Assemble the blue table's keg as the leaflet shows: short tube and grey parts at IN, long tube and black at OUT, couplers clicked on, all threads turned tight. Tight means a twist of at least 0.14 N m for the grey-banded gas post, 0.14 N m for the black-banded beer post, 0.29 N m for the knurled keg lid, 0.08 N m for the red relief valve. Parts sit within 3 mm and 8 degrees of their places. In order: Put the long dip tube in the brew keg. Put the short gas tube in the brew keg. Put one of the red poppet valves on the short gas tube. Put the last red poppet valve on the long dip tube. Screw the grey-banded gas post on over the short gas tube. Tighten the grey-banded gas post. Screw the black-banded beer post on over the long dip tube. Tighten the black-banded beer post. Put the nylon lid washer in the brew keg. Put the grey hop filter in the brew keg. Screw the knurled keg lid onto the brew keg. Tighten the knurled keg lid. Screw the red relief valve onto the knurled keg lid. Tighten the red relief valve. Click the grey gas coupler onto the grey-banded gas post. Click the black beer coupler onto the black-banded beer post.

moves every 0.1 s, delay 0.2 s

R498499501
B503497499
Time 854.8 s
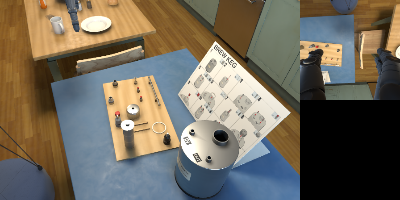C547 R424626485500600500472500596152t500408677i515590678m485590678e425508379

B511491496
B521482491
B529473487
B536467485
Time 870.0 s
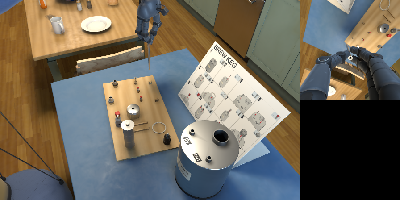C547 R502646477500600500433500425000t500488677i515509678m485511678e461531377

R512471458498505501500e498475474
R511474459498505501500e493470479
R506482475
R501493493499501500500
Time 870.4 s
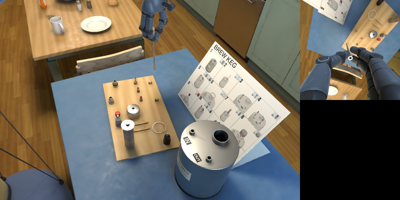C547 R508633459499600498428498431000t500488677i515509678m485511678e460517362

hold
hold
hold
hold
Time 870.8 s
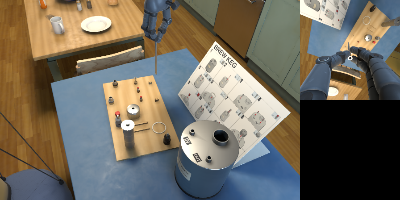C547 R509630454499600498427498432000t500488677i515509678m485511678e460516361

R498498499
R498498499
hold
hold
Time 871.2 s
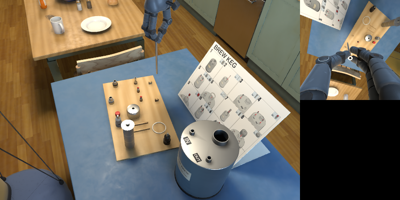C547 R509630454499600497427497432000t500488677i515509678m485511678e460515360

hold
R504489483499502500500
R510479464499505500500
R514474453499506501500
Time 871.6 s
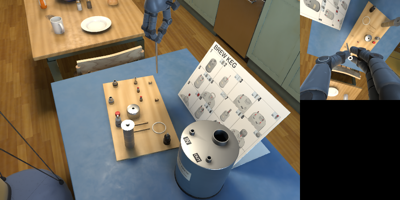C547 R509630454499600497427497432000t500488677i515509678m485511678e460515360

R513476452498505501500
R514477455498505501500e496486477
R513477456498506501500e490478482
R513478456497506501500e489479483
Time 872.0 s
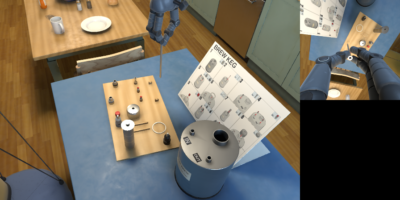C547 R515621436498600496422496438000t500488677i515509678m485511678e460510347

R513478455498506501500e493485480
R514480454498505501500
R515480452498505501500
R514481453498506501500
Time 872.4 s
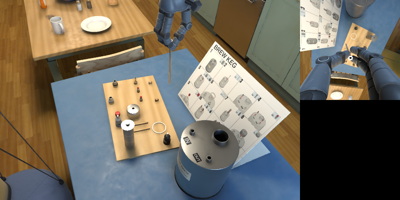C547 R521612416496600494417493445000t500488677i515509678m485511678e456500336

R514481454498506500500
R513482455498505500500
R513483454497505501500e492489493
R514483453497506501500e490486499
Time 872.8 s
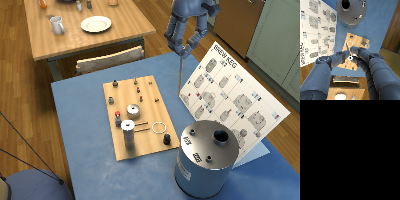C547 R529603393494600492412492453000t500488677i515509678m485511678e453496322

R514483453498506501500e493491497
R514486452498505501500e498498493
R515487451498505501500e501501493
R514490454498505501500e502503495
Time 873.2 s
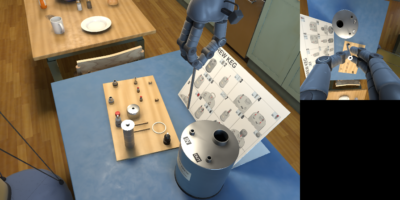C547 R534598375492599490409489460000t500488677i515509678m485511678e449491320

R513492457498505501500
R511496463498504500500
R509499469498504500500e508512495
R506504477e511515495
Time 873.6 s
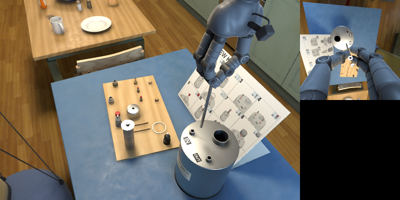C547 R542594352489599489406486468000t500488677i515509678m485511678e449491314

R504508484499502500500
R501508491499502500500
R499506497
hold
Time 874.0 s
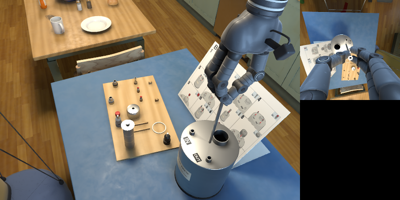C547 R545596343489599489405486471000t500488677i515509678m485511678e451494310

hold
hold
hold
hold
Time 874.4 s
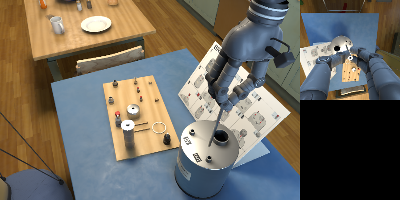C547 R545598342489599488405486472000t500488677i515509678m485511678e451495310

hold
hold
hold
hold
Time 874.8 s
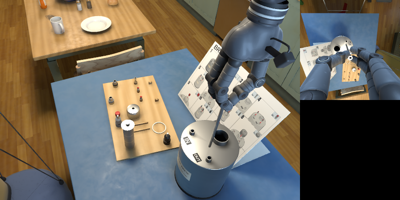C547 R545598342489599488405486472000t500488677i515509678m485511678e451495310

R498498503
hold
hold
hold
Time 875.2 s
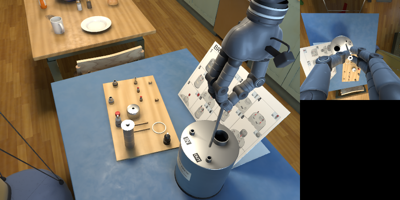C547 R545598342489599488405486472000t500488677i515509678m485511678e451495310

hold
R498499500
R498500500
R498500499
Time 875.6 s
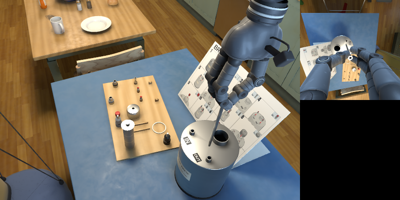C547 R545598342489599488405486472000t500488677i515509678m485511678e451495310

R498501498
R498502496
R497503495
R497504495500500499500
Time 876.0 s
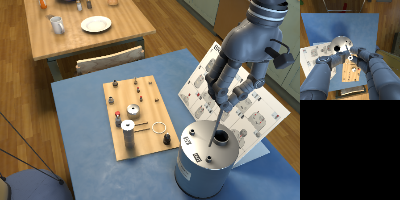C547 R545598341489599488405486472000t500488677i515509678m485511678e451495309

R498503496
R498502496
R498501498
R498501499
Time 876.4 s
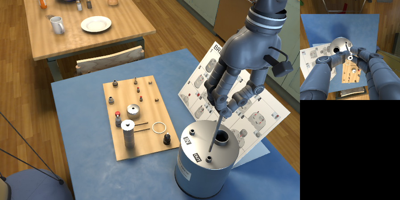C547 R545601339489599488405486472000t500488677i515509678m485511678e451496306

hold
R499499500
hold
R498499501
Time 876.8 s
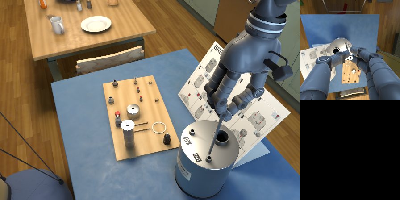C547 R545602338489599488405486472000t500488677i515509678m485511678e451496305

hold
hold
hold
hold
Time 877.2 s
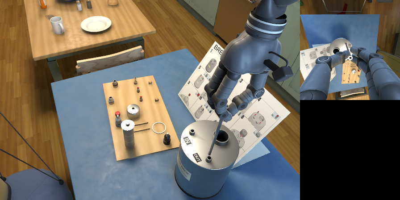C547 R545602338489599488405486472000t500488677i515509678m485511678e451496305

hold
hold
hold
hold
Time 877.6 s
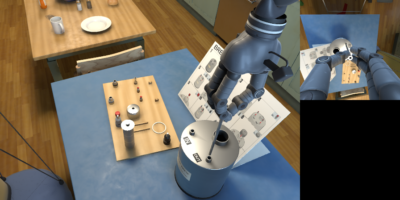C547 R545602338489599488405486472000t500488677i515509678m485511678e451496305

hold
hold
hold
R498500500
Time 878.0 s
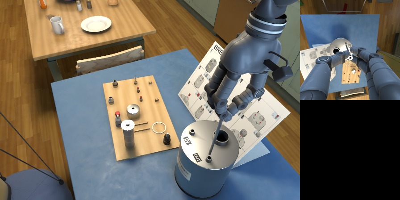C547 R545602338489599488405486472000t500488677i515509678m485511678e451496305

R499501500
R499502499
R499502499
R498502500
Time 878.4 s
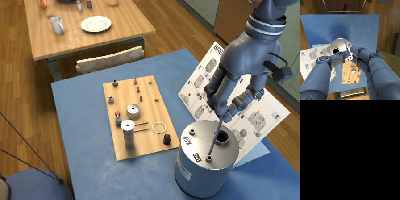C547 R545602337489599488405486472000t500488677i515509678m485511678e452497304

R498501500
hold
R498500501
R498501501
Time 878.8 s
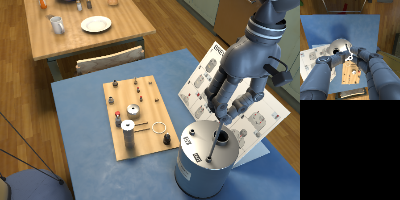C547 R545604337489599488405486472000t500488677i515509678m485511678e452497304

R498501501
R498501501
hold
R498500501
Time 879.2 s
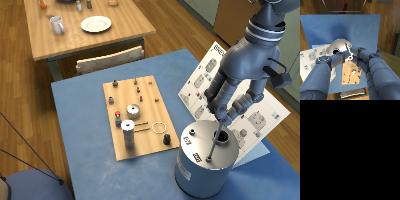C547 R545605337489599488405486472000t500488677i515509678m485511678e452498303

R498501501
R498502501
R499502501
R499502501
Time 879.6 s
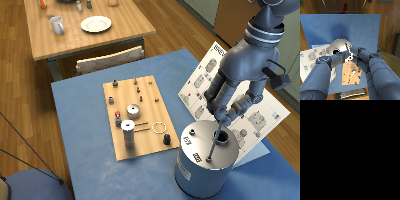C547 R545606337489599488405486472000t500488677i515509678m485511678e452498303

R498503501
R498503501
R498502501
R498502501
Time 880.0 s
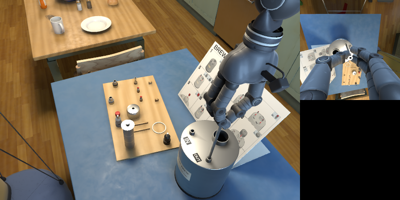C547 R545607337489599488405486472000t500488677i515509678m485511678e453499302

R498503501
R499502501
hold
hold
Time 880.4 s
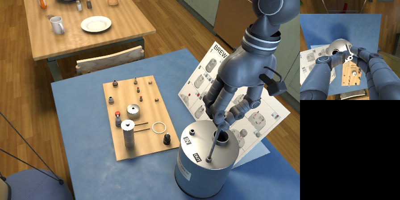C547 R545609337489599488405486472000t500488677i515509678m485511678e453500302

hold
R498504501
R498511501
R498519501
R498523501
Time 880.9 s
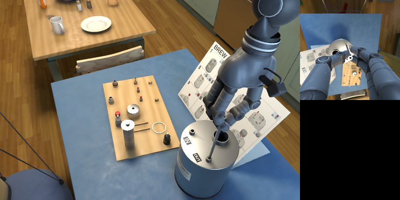C547 R545611337489599488405486472000t500488677i515509678m485511678e454502301

R498527500
R498528500
R498530500
R499529501e509519497
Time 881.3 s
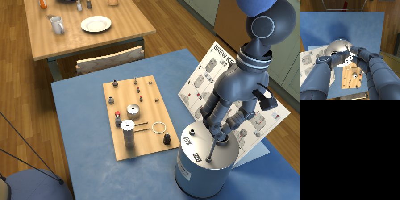C547 R545621337489599488405486472000t500488677i515509678m485511678e456506299

R499530501e509519498
R498529501
R498528501e510525493
R498525501e511529490
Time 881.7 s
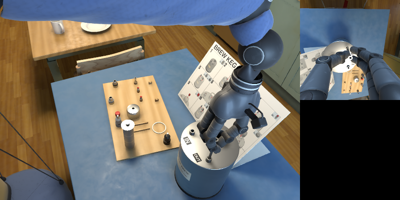C547 R545634337489599488405486472000t500488677i515509678m485511678e460513297

R499521500
R499516500
R498510501
R498504502501500499500
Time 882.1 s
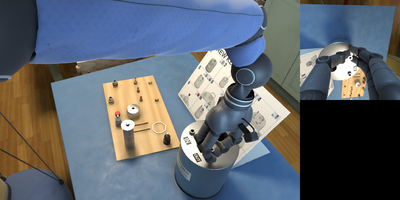C547 R545646336489599488405486472000t500488677i515509678m485511678e463522294

R499501501
hold
hold
hold
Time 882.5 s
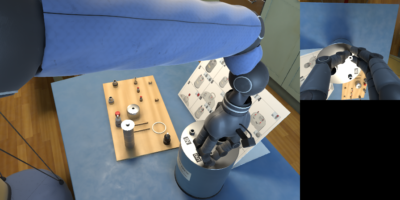C547 R545650336490599489405487472000t500489677i515509678m485511678e464524293

hold
hold
R498498501t500501500m500498500
Rt500499500m500499500
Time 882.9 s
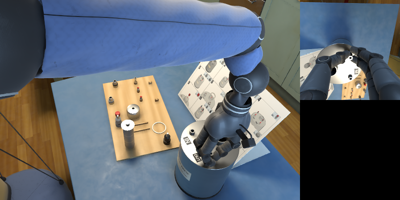C547 R545650336490599489405487472000t500489677i515509678m485511678e464524293

Rt500498500i500502500m500502500
Rt500497500i500503500m500503500
Rt500496500i500505500m500504500
Rt500493500i500509500m500508500
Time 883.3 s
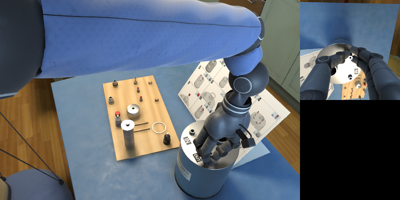C547 R545650336490599489405487472000t500487677i515509678m485512679e464524292

Rt500492500i500509500m500507499
hold
hold
Rt500499500m500501500
